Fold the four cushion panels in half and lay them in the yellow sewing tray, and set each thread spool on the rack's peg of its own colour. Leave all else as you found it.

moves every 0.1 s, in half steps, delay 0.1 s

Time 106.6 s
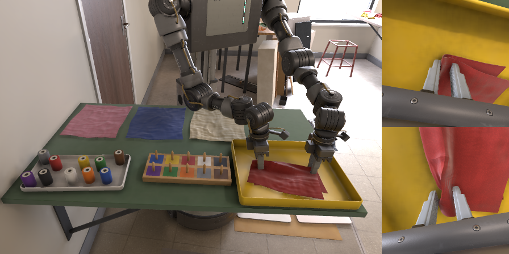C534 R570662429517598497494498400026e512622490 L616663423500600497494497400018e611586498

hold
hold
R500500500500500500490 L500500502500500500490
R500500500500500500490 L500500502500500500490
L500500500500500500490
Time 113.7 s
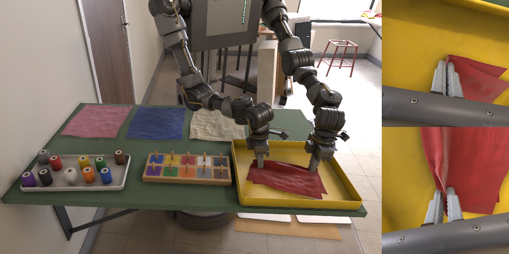C534 R570662429517598497494498400009e512622490 L616663423500600496494496400002e611587499

R499474506488500503500 L501472510486500500500
R499472508485500504500 L501470512486500502500
R499476508483500506500 L502472514486500502500
R499480508483500504500 L503478512484500502500
R499482508485500504500 L502482514484500500500
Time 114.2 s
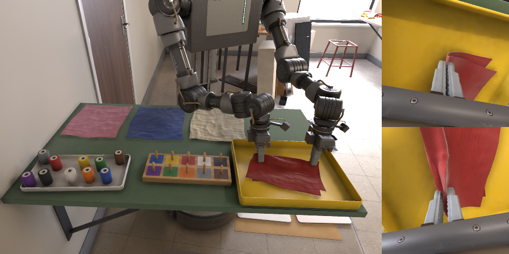C534 R569656430513598485494486401009e505623487 L617656425499599485494485401002e611600508

R501484510485500504500 L502484514484500500500
R501486512483500504500 L502486516484500500500
R499486512483500504500 L502488516486500502500
R499490512486502502500 L500490516486500502500
R499494510490502503500 L500494514488500501500
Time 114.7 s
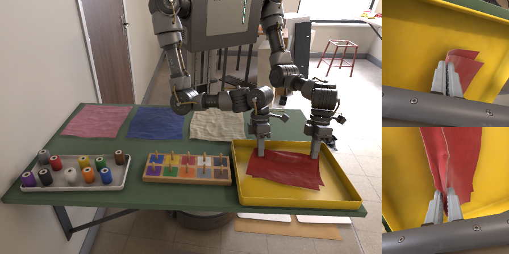C534 R569652433510595471494471404009e498623481 L617652429498596472494472404002e608609517

R499496508494500501500 L501498512492500499500
R500496504496500502500 L501500506496500500500
hold
R500500500500500500500
hold
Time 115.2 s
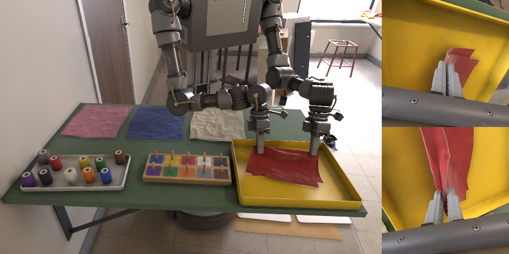C534 R569651435508593465494465406009e494622477 L617651432498594466494466406002e606613521

hold
R502504504496500500500 L500504504496500502500
R501508508494500501500 L501508510494500501500
R503512512490500501500 L500516516492500501500
R502516514488498501500 L502520520490500501500
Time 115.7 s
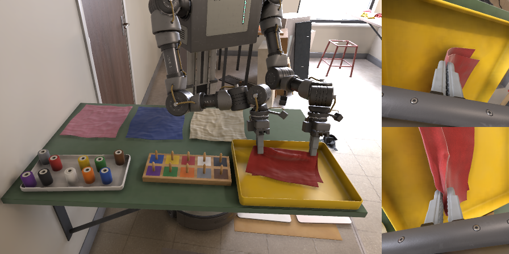C534 R569652435508593463494464407009e493622477 L617652432498593464494464407002e606614523

R502518516486498500500 L501522522488500501500
R500520516486500500500 L501522522488500501500
R500522518486500500500 L501522522490500501500
R500522516486500500500 L501522522492500501500
R500520514488500501500 L500518518494500501500
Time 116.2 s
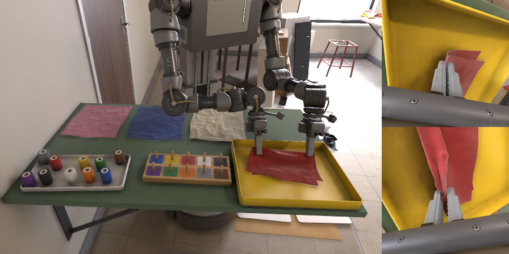C534 R570657439507588453495453412009e489619470 L618657438497590456495456410002e607620533

R501516510492500501500 L500514514494500501500
hold
L502504504
hold
R500500502 L500500500
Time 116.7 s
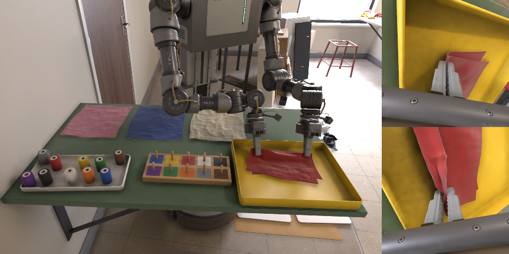C534 R570660441507584447495447415009e489616465 L618660441497588453495452412002e607623538

hold
L500498500500500500510
R500498504 L500498502500500500506
R499496506498500500508 L502496502500500498512
R499494506 L502496504
R499494506500500500515 L502496504502500500513
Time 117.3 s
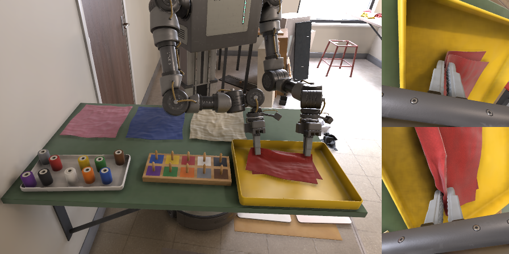C534 R570660442507584447495447415015e489616465 L618660441497588453495453412006e607623539

R499496506500500498500 L500498504502500500500
R499498506
L498498502
hold
hold
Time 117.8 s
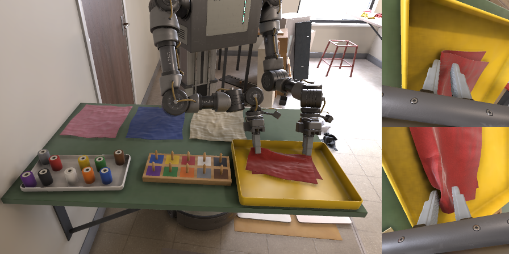C534 R570659443508584447494447416024e488616464 L618660442498588453495453412019e607623538

L500500500
hold
Le518496498
Le539492497
Le555486497
Le559484495
Le561480493
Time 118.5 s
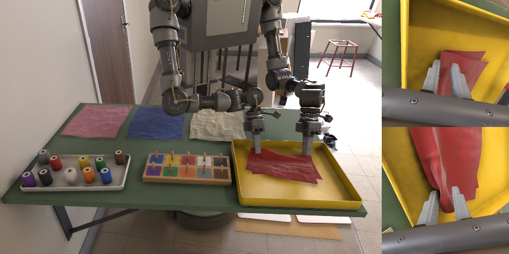C534 R570659443508584447495447415024e488616464 L618660442498588453494453412019e613622538

Le563476493
Le563472491
Le563468491
Le564464490
Le562460489
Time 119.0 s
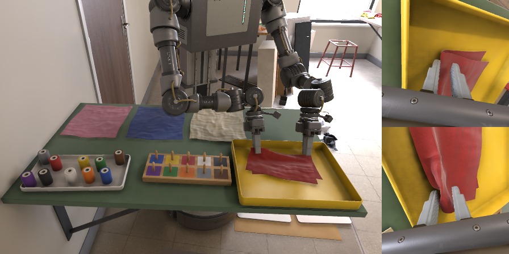C534 R570659443508584447495447415024e488616464 L618660442498588453495453412019e629615537

Le558458487
Le556456485
Le553452482
Le549450482
Le545448479
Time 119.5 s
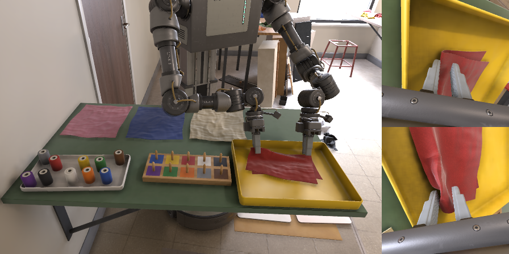C534 R570659443508584447495447415024e488616464 L618660442498588453494453412019e644605533

Le541446477
Le537444474
Le533442474
Le527442473
L500498502e523442475
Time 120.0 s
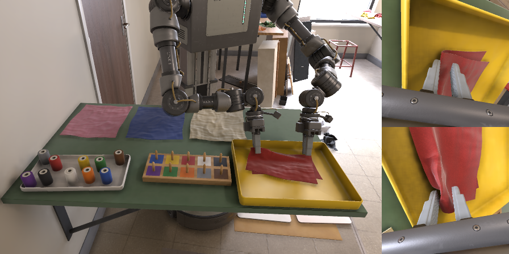C534 R570659443508584447495447415024e488616464 L618660442498588453495453412019e654591527

R500498504 L499494506e516460484
R501494510498498500500 L501488512502500500500
R502488516 L500482518504500500500
R502486520496498498500 L502474518506502501500
R503484523496498498500 L501474512506502501500
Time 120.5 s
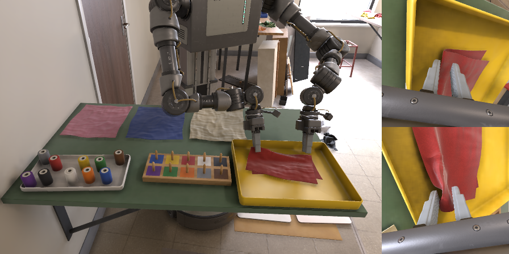C534 R570658445508584446495446416024e489615463 L618657444498589454495454411019e658582524

R502482520496498498500 L499474506508500501500
R502480518496498498500 L498476498508500499500
R500480518497498496500 L497476490510500499500
R498476516497496496500 L496480483510500499500
R496476514498496496500 L495480477510500499500
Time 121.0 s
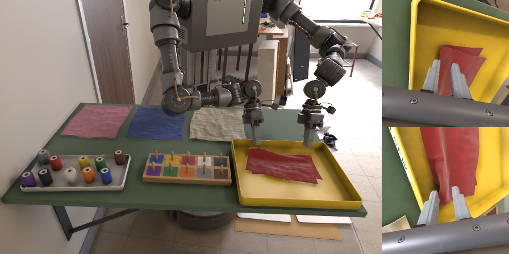C534 R570653450512581443495443418024e490612459 L618651445497592460494460409019e658578521

R495474511498496496500 L494482469510500499500
R493476509497498496500 L492484465510500499500
R493480507 L494488467508500499500
R495486505498498498500 L495490473506500499500
R498492504
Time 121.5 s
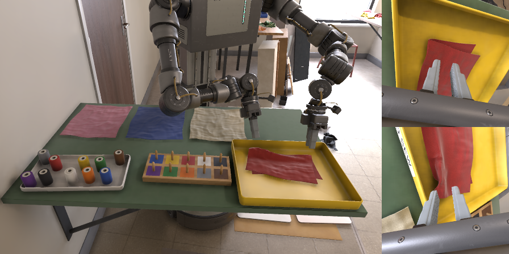C534 R569647453516579441495441419024e489609456 L617647437498595468494468406019e651572510

R500496502 L500498496
hold
hold
hold
B500500498
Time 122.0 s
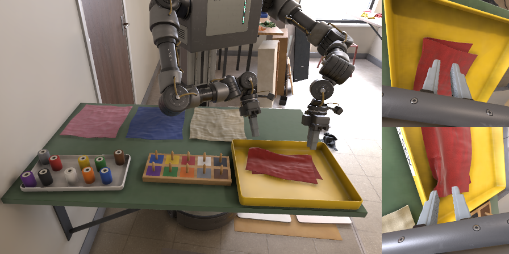C534 R569646453517579441496441419024e488609455 L616646435498595469494469405019e649571508

B500500494
B500500490
B500500489
hold
hold
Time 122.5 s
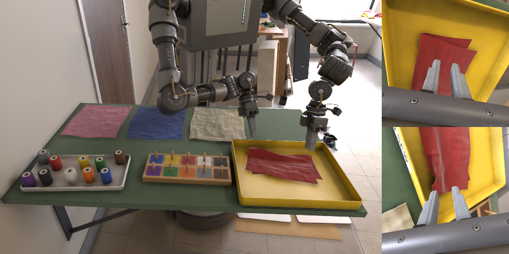C534 R566646453516579441494441419024e486609456 L614646434497595469492469405019e647571506

hold
hold
hold
hold
hold
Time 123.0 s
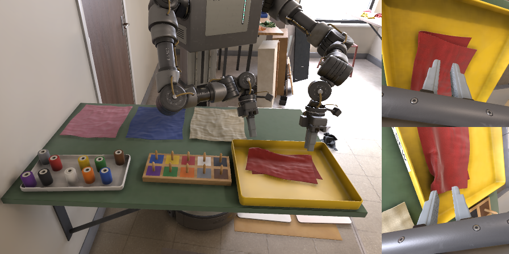C534 R566646452516579441493441419024e485609456 L613647433497595469492469405019e647571505

hold
hold
hold
hold
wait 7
R498500496502500500500 L500500498500496502500
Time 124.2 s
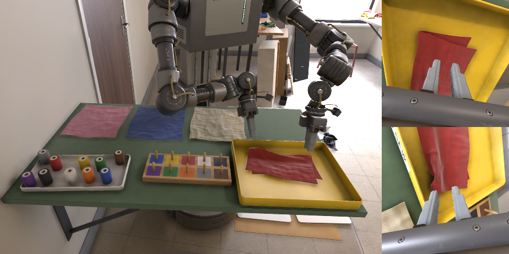C534 R566646452516579441493441419024e485609456 L613646433497595469492469405019e647571505

R495500489504500500500 L501500494500490504500
R494500481506500501500 L501500490499484506500
R493502477506500501500 L501500488499480506503
R489504471508500499500 L502500486499474508500
R488504466510500499500 L502502482499470510500
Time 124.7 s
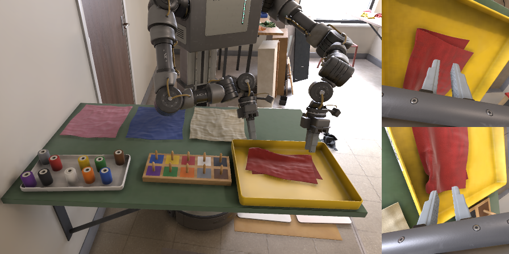C534 R565646449515581444494444417024e483611459 L613647432497595469502469405021e646572505

R488502464512500499500 L502502480497466512500
R488502464512500499503 L502504480496464514500
R488504464512500501500 L502504480496464514500
R488506464512500501500 L503504478498462514503
R492506469512500499500 L501504478498462514500
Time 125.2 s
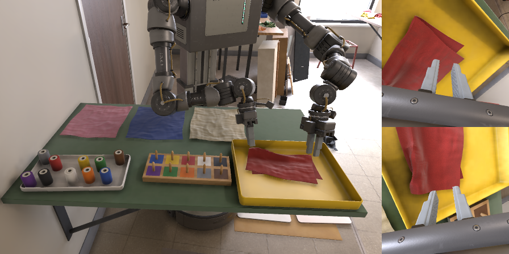C534 R562648439515588454494455411027e479619470 L614647426497594466536469412022e644574505

R491506471512500499500 L500506480498462514500
R493506473514500502500 L500506480497464512500
R495506477514500502500 L500506480497464512504
R494508479512500499503 L498506480498464514500
R494508479512500499500 L500508480500462514500
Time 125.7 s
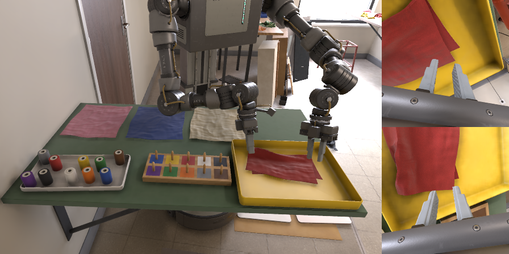C534 R560649433515593465494466406027e485625481 L614649421497593463565474429026e640577503

R494508479512500499500 L498508480500464514500
R496510479514500500500 L496510479500464514503
R496512481514500500500 L498512482500464514500
R498514484512500499500 L498514482500464514500
R496514485512500499500 L500514482500462514500
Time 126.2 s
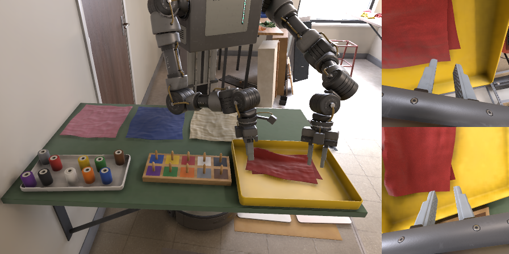C534 R559652427516596477494478403030e494625487 L614652416497593463587484454029e634579501

R495514487514500500500 L498516482500462514500
R497512490514502500500 L498516484500464514500
R499514492512502499500 L496516485500468514500
R499512494510500499500 L498512486501474510500
R500510496508500499500 L497510488501478508503
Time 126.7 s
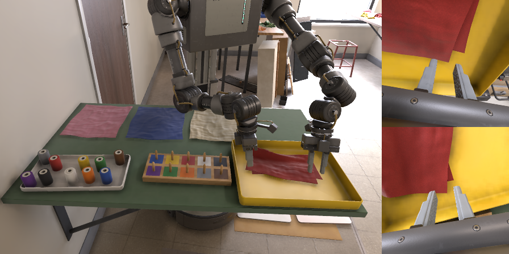C534 R558656425516598488494489401030e501624488 L613656412497593463598496482029e628581499

R500506496506500499500 L499506492499482506500
R498504498 L499506494499488506500
R500502500502500500500 L498502496500494504500
hold
hold
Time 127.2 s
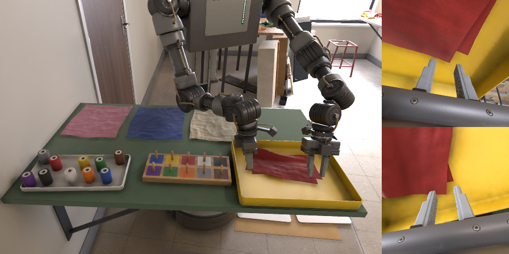C534 R558657424517598492494493400030e504623488 L613657410497593463600501494032e624580497

hold
L502500502
hold
hold
hold
R500510502504500500500 L500510500
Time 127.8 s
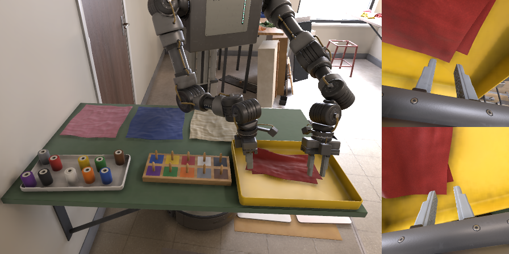C534 R558657424517598492494493400030e504623488 L613657410497593463600500494032e624580497

R502522504508500499500 L500520498500500498500
R505528505510500499500 L500526498
R505526505508500499500 L500524498
R504516502 L498514500
R500506502502500500500
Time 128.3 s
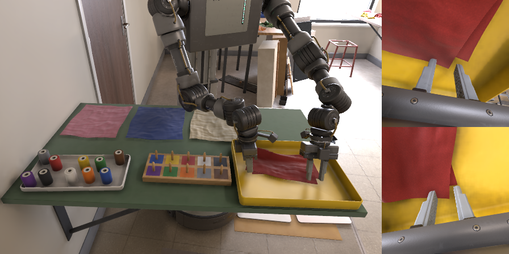C534 R559662425517598498494499400030e507622489 L613662410498593463600500494032e621581496

hold
hold
hold
L502502500
R500502500 L500504500
R500504500
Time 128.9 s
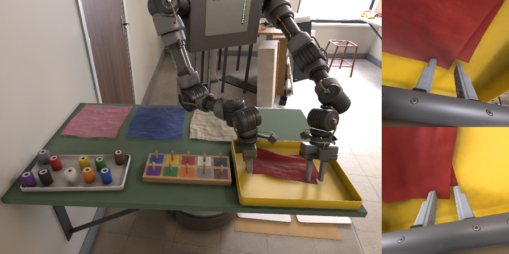C534 R559663425517599499494500400030e508622489 L613662410498593463600500494032e621581496

R500506500 L498504498
R502506500 L500504498
R502506500 L500504498
hold
L500504498
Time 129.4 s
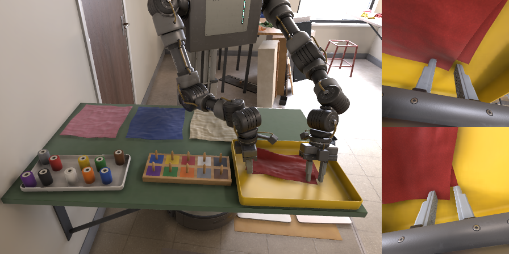C534 R559663425517598499494500400030e508622489 L613663409498593463600500494032e619581495

R500506500500500500496 L500506498500500500493
hold
hold
L502504500
R500506498500500500493 L502506500500498500490
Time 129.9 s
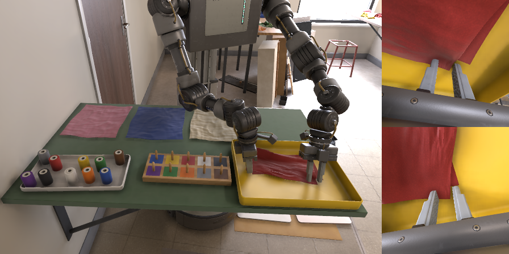C534 R559663425517598499494500400026e508622489 L613663409498593462600500494026e619581495

L502506500500498500490
L502506500500500500503
R500506500
R500506500500500500491 L502506498500500498494
L502506500500500498491
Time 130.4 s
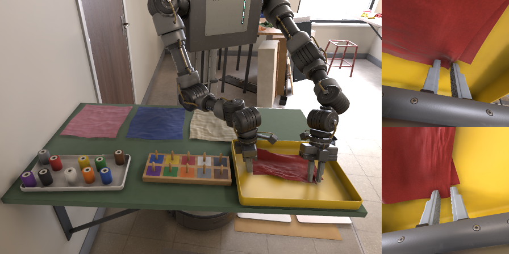C534 R559663425518598499494500400012e508622489 L613663409497592462600500494019e619581496

R500506500500500500503 L502506500502500500491
hold
R500506500502500502496 L502508500500500500497
L502506500
R500506500500500500500
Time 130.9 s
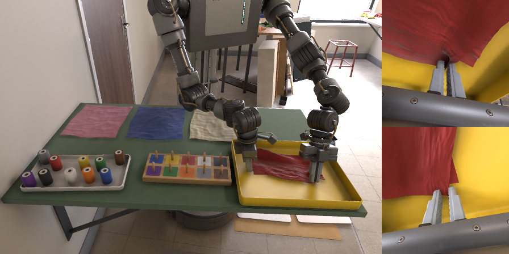C534 R559664425517598499494500400013e508622489 L613663409497592462600500494006e619581495

hold
R500506500500500500504
hold
R500506500502500500495
hold
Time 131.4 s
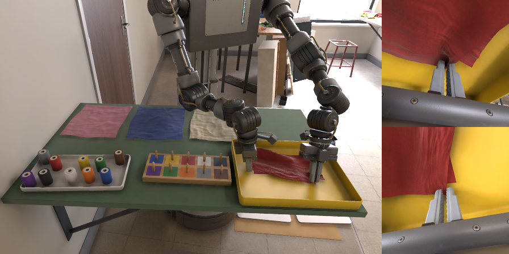C534 R559664425518598498494500400007e508622490 L613663409497592462600500494006e619581496

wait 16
L502508500
hold
hold
L502506500
hold
hold
hold
hold
hold
L502508500
hold
hold
L502506500
hold
hold
hold
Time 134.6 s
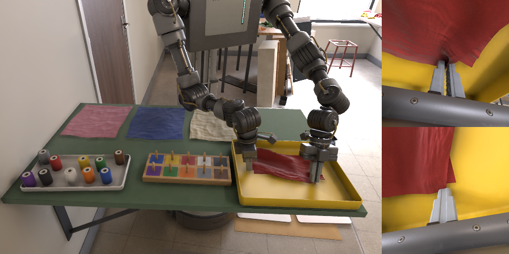C534 R559664425518598499494500400000e508622490 L613663409497592462600500494006e619581496

hold
hold
hold
L502508500
hold
hold
L502506500
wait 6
L500508500
hold
L502506500
hold
hold
hold
hold
R502496502496500502500 L502496504
R502486504490498503500 L503486508500498498500
R503476504488498503500 L505478511500498500495
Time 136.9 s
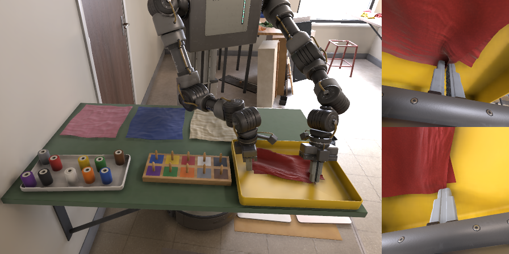C534 R559663425518598498494499400000e508622490 L613663409498593462600500494005e620581496

R502474504488500501500 L505476511498500500500
R502482504 L503482508
hold
hold
hold
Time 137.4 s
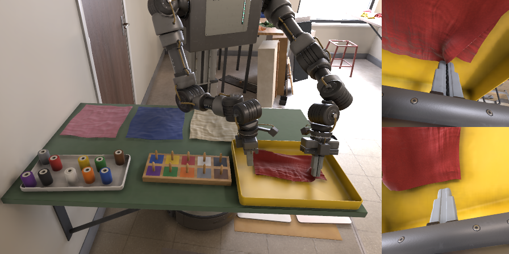C534 R559659426517598490494491401000e504624490 L614658411498592461600499494002e626583499

hold
hold
R502496502496500502510 L502496502
R502492504492500501509 L505494505
R501488508486500502500 L511494509
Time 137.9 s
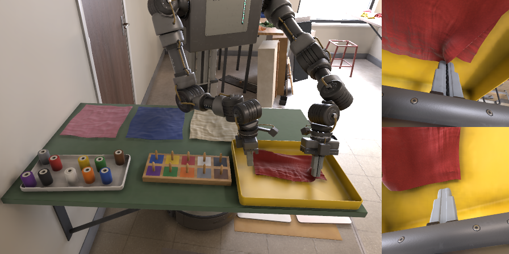C534 R559659426516598490494491401000e503624490 L614658411498592461600500494002e626583499

R501484512482500502507 L512494514
R500480516478500501500 L512494514
R500480516478500499512 L513496510
R502480516478498499500 L511500505
R502480514478498497506 L512502501
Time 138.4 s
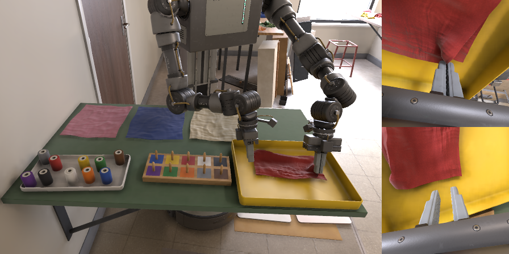C534 R560655429515595474494475403020e493626488 L617657414498592461600499494002e630584502

R502480514478498497500 L512506499
R502482516480498496505 L512508497
R502482518480496496500 L508514497
R500482518483496494503 L509516495
R500486514484498496500 L507514495
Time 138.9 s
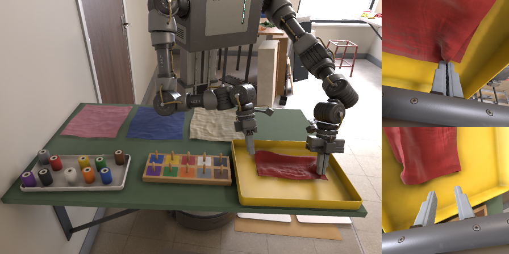C534 R560650433518588457495457410031e480624478 L620659414498592461600500494002e630584502

R501490510488498497500 L505510495
L502506496
hold
hold
L502500500500500502510
